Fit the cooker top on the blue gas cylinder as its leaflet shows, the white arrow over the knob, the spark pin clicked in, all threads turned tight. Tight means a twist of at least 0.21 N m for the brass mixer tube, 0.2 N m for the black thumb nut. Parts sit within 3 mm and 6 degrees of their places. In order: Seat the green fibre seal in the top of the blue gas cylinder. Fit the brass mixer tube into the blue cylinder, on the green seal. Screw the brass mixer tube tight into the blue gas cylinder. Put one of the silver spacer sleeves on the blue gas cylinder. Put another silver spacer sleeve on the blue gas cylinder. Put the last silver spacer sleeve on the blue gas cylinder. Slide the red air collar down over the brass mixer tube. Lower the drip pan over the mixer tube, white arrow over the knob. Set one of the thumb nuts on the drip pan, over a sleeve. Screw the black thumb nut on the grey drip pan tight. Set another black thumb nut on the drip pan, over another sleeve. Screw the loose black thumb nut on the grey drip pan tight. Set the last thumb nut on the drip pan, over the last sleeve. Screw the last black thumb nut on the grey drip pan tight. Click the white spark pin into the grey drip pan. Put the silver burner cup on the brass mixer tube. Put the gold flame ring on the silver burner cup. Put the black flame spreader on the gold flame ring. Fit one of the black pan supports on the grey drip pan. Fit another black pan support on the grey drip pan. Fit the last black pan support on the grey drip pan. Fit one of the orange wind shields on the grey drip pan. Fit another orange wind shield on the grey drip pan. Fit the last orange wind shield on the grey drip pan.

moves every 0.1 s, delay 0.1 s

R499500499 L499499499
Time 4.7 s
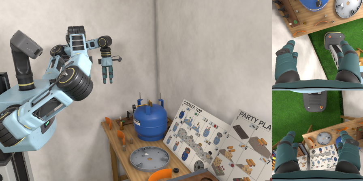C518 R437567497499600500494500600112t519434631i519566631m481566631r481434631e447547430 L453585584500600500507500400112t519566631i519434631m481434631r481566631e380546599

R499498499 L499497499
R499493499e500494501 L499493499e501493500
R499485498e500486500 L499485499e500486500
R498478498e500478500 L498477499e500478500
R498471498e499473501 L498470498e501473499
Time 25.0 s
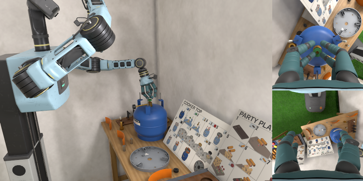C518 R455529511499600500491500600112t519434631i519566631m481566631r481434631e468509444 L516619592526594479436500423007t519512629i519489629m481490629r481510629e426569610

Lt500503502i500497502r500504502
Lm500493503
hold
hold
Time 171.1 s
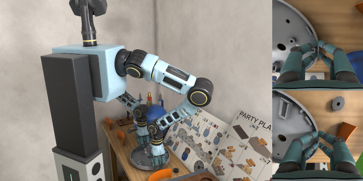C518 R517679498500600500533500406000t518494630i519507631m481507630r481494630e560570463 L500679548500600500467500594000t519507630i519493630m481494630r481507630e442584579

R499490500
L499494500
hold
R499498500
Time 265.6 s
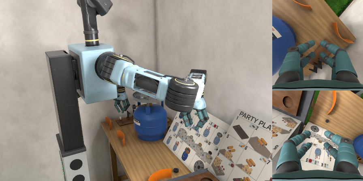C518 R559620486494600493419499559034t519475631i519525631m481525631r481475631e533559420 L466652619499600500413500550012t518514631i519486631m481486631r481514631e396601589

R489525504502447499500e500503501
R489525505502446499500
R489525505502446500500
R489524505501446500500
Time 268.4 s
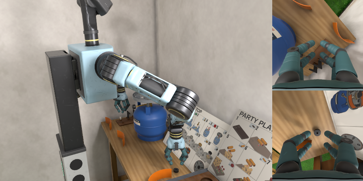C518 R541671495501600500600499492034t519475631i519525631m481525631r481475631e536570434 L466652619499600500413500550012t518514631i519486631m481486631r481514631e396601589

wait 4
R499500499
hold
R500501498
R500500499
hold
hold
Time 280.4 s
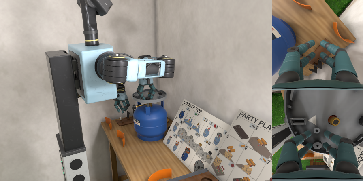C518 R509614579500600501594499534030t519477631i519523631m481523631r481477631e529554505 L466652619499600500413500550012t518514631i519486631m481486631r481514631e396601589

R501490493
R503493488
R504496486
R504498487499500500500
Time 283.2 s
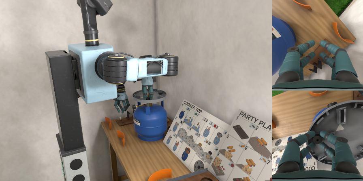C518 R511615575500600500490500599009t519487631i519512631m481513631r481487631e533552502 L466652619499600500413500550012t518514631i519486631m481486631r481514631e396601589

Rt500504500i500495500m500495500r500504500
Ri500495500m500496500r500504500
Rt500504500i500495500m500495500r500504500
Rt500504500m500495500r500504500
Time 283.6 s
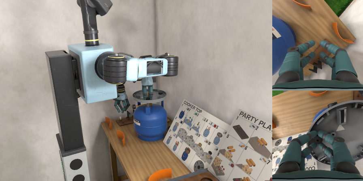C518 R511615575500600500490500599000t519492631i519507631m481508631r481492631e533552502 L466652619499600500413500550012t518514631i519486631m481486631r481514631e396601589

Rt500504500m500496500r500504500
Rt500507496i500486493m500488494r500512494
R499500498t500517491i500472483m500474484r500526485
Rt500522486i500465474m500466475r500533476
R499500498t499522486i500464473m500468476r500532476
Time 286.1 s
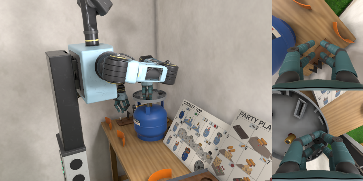C518 R511615575499600500474500404000t519499627i519506633m481505632r481498629e531561501 L466652620499600500413500550012t518514631i519486631m481486631r481514631e396601589

R499500497500576500500
R499500497500576500500
R498499497500576500500r500535468
R498499497500576500500e494513501
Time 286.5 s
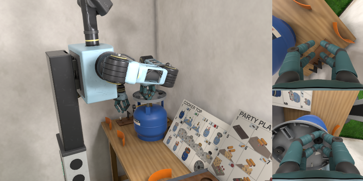C518 R511615575500600500405500467000t519499627i519506633m481506632r481500628e530564501 L466652620499600500413500550012t518514631i519486631m481486631r481514631e396601589

R498499498500575500500
R498499498500575500500
R498499498500563500500m500457460
R498500499500540500500
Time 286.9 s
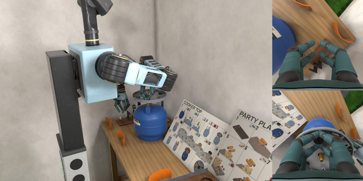C518 R511615575500600500409500541000t519499627i519506633m481507632r481500628e529567501 L466652619499600500413500550012t518514631i519486631m481486631r481514631e396601589

Rm500456459
hold
hold
hold
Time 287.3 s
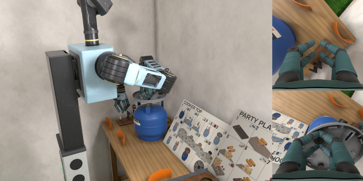C518 R511615575500600500428500570000t519499627i519506633m481507633r481500627e528569501 L466652619499600500413500550012t518514631i519486631m481486631r481514631e396601589

R498498499i500456460m500457461r500534470
R498496499t500515490i500465472m500465472r500526480
R498494500t500499499i500487490m500487490r500505496
R498492501501496500500t499487504i500506498m500505498r500488503
R498489500501476500500t499486504i500509499m500507499r500485504
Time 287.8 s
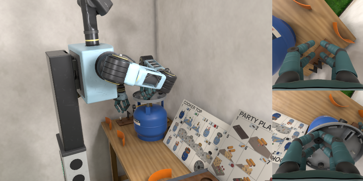C518 R511615575500600500428500570000t519498627i519505631m481506631r481500627e528569501 L466652620499600500413500550012t518514631i519486631m481486631r481514631e396601589

R499489498500453500500t499487504i500512501m500511501r500485504
R500492497500435500500t500494501i500508501m500507501r500491502
R500496498500427500500t500499500i500503500m500503500r500497500
R500498499500425500500r500499500
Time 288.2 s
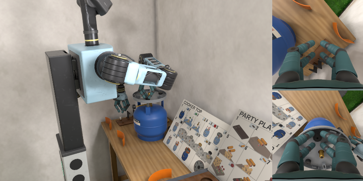C518 R511612575500600500403500526015t518484631i519515631m481515631r481485631e529566501 L466652619499600500413500550012t518514631i519486631m481486631r481514631e396601589

R500499499500424500500t500501500
R500499498500425500500
R500499498500425500500e502493501
R500500498500425500500
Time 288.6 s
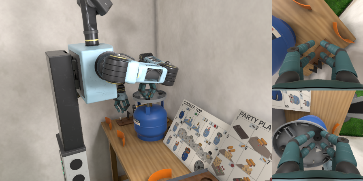C518 R511612575499600500424499435014t518485631i519515631m481515631r481485631e531561501 L466652619499600500413500550012t518514631i519486631m481486631r481514631e396601589

R499500499500424500500
R499499499500424500500
R499499499500424500500
R499499498501425500500
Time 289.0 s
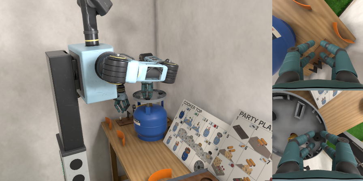C518 R511612575500600499500499400014t518485631i519515631m481515631r481485631e531558502 L466652619499600500413500550012t518514631i519486631m481486631r481514631e396601589

R500500498501425500500
R500500498501425500500
R500499499500424500500
R499499499500424500500
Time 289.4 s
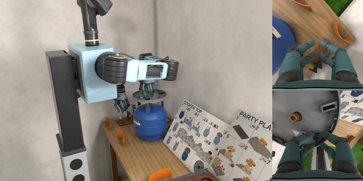C518 R511612575500600500568500426014t518485631i519515631m481515631r481485631e532556501 L466652619499600500413500550012t518514631i519486631m481486631r481514631e396601589

R499499499500424500500
R499499498500425500500e500499500
R500500498500425500500
R500500498500425500500
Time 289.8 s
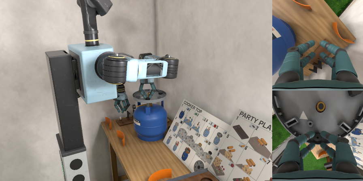C518 R511612575500600500600500503014t518485631i519515631m481515631r481485631e532554501 L466652620499600500413500550012t518514631i519486631m481486631r481514631e396601589

R500502499500424500500
R499504499500424500500
R499506499500424500500
R499507499500424500500
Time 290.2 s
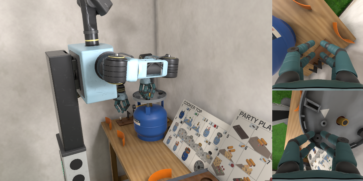C518 R511613575500600500554500584014t518485631i519515631m481515631r481485631e533553502 L466652619499600500413500550012t518514631i519486631m481486631r481514631e396601589

R500507498500428500500
R500504498500448500500
R500502498
hold
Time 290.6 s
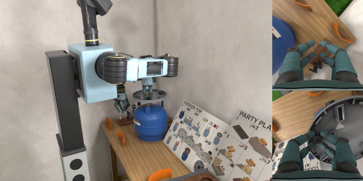C518 R511615575500600500492500600013t518486631i519515631m481515631r481485631e533552501 L466652619499600500413500550012t518514631i519486631m481486631r481514631e396601589

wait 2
Rt500498500
Rt500504500i500496500m500496500r500504500
hold
Rm500496500r500504500
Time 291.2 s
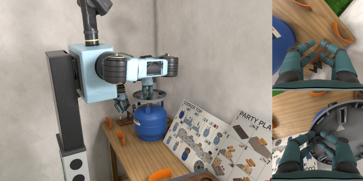C518 R511615575500600500490500599008t518489631i519513631m481513631r481487631e533553502 L466652619499600500413500550012t518514631i519486631m481486631r481514631e396601589

Rt500504500i500496500m500496500r500504500
Rt500504500i500496500m500496500r500504500
Rt500504500m500496500r500504500
Rt500504500i500496500m500496500r500505500
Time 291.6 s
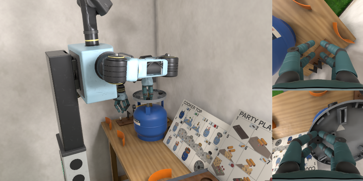C518 R511615575500600500490500599000t518493631i519509631m481509631r481491631e533553502 L466652619499600500413500550012t518514631i519486631m481486631r481514631e396601589

Ri500496500m500496500
Ri500496500m500496500
Rt500510495i500486493m500485493r500514493
Rt500518490i500474484m500473484r500526484
Rt500524485i500466475m500466475r500534475
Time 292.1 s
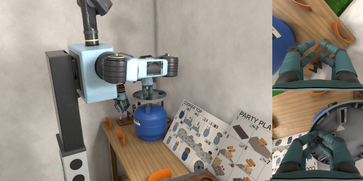C518 R511615575500600500490500599000t519497630i519504630m481504631r481496630e533553502 L466652619499600500413500550012t518514631i519486631m481486631r481514631e396601589

Rt500520488i500471479m500470478r500529479
hold
R499500499
hold
R499500498500512500500
R499500498500535500500
R499500499500557500500
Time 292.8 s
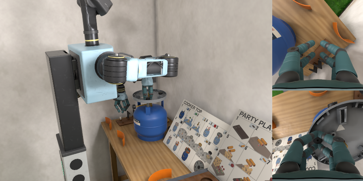C518 R511615575500600500496500600000t519498630i519504630m481504630r481497630e533553502 L466652619499600500413500550012t518514631i519486631m481486631r481514631e396601589

R499500499500570500500t499521486i500468476m500468475r500531476
R499500498501574500500t499523484i500465472m500465471r500534472e499508500
R499500498501576500500t499526481i500462467m500462466r500537467
R500500499501576500500t499527480i500461465m500461464r500538465
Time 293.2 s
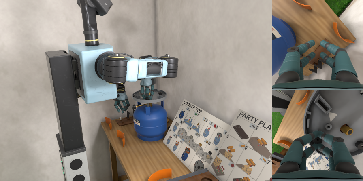C518 R511615575500600500566500575000t519498629i519504630m481504630r481497630e532555501 L466652619499600500413500550012t518514631i519486631m481486631r481514631e396601589

R500500499500576500500
R500500499500576500500
R500500498500576500500
R500500498500576500500
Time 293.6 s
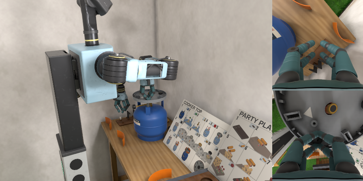C518 R511615575500600500600500498000t519499629i519505630m481504630r481498629e532556501 L466652619499600500413500550012t518514631i519486631m481486631r481514631e396601589

R500500498500575500500
R500500498500575500500i500460464
R500500498500575499500e497511500
R500500498500576499500
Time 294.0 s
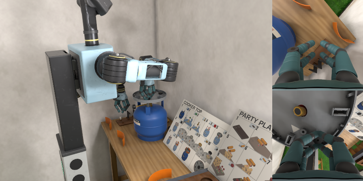C518 R511615575500600500572500431000t520499629i519506631m481504630r481498629e532558501 L466652620499600500413500550012t518514631i519486631m481486631r481514631e396601589

R500500498500576500500i500459463
R500500498500576500500
R500500497500576500500
R500500497500576499500i500458462
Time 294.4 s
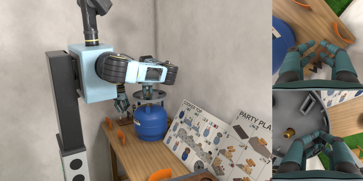C518 R511615575500600500484499401000t520498629i519507631m481504630r481498629e531562501 L466652620499600500413500550012t518514631i519486631m481486631r481514631e396601589

R499500497500576500500
R499500498500575500500
R499500498500575500500
R499500498500575500500e494513501
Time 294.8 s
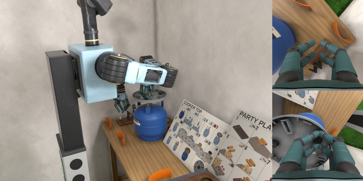C518 R511615575499600500415499448000t520498629i519507631m481504631r481498629e530564501 L466652620499600500413500550012t518514631i519486631m481486631r481514631e396601589

R499500498500576500500
R499500498500576500500m500460463
R499499498500576500500
R498499498500563500500r500536467
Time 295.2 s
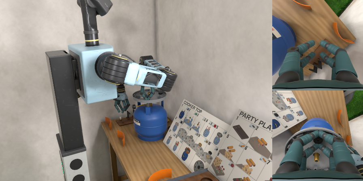C518 R511615575500600500402500520000t520499629i519507632m481505631r481499629e529568501 L466652619499600500413500550012t518514631i519486631m481486631r481514631e396601589

R498499498500540500500
hold
Rm500459462
hold
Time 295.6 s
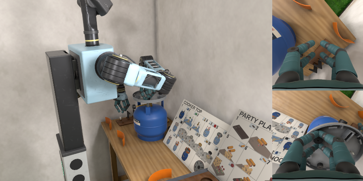C518 R511615575500600500428500569000t520499629i519507632m481505631r481499628e527570501 L466652619499600500413500550012t518514631i519486631m481486631r481514631e396601589

hold
R498498499t499526481i500458463m500459462r500534469
R498497499t499518487i500467474m500467474r500526480
R498494500t499501497i500488491m500488491r500504496
R498492501501495500500t499488502i500505499m500506499r500487503
R499489500501476500500t499486503i500508500m500507499r500485503
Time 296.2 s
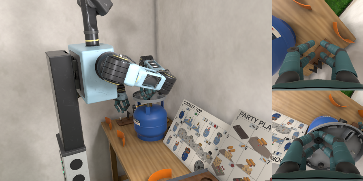C518 R511615575499600500428500570000t519498628i519506630m481506631r481500627e527570501 L466652619499600500413500550012t518514631i519486631m481486631r481514631e396601589

R500490498500453499500i500511502m500510501r500486504
R501493497500435499500i500506501m500506501r500493502
R500496498500427500500
R499499498500425500500m500501500e503491502
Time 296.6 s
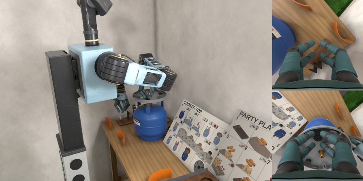C518 R511612575500600500401500515013t519485631i519514631m481515631r481486631e529566501 L466652619499600500413500550012t518514631i519486631m481486631r481514631e396601589

R499499499500424500500
R499500498500424500500
R500499499500425500500
R500500498500425500500
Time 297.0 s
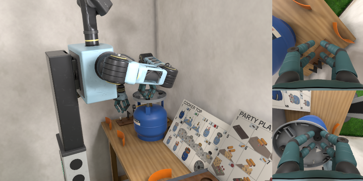C518 R511612575500600500424500435013t519485631i519514631m481515631r481485631e530562501 L466652619499600500413500550012t518514631i519486631m481486631r481514631e396601589

R500499499500425500500
R500500498500424500500
R499499498500424500500
R499499498500424500500
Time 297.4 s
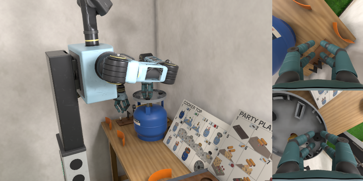C518 R511612575500600499489499401013t519485631i519514631m481515631r481485631e531560501 L466652619499600500413500550012t518514631i519486631m481486631r481514631e396601589

R499499499500425500500
R500499499500425500500e500496501
R500500499500425500500
R500499498501424500500
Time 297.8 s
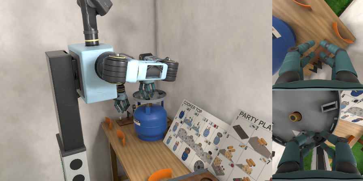C518 R511612575500600499575499434013t519485631i519514631m481515631r481485631e532557502 L466652619499600500413500550012t518514631i519486631m481486631r481514631e396601589

R499499498500424500500
R499499498500424500500
R499500499500425500500
R500500499500425500500
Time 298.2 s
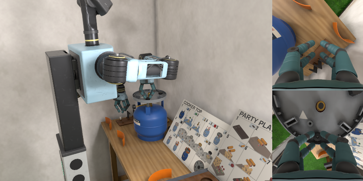C518 R511612575500600500600500504013t519485631i519514631m481515631r481485631e532555501 L466652619499600500413500550012t518514631i519486631m481486631r481514631e396601589

R500501499500425500500
R499504498500424500500
R499506499500424500500
R500507498500424500500
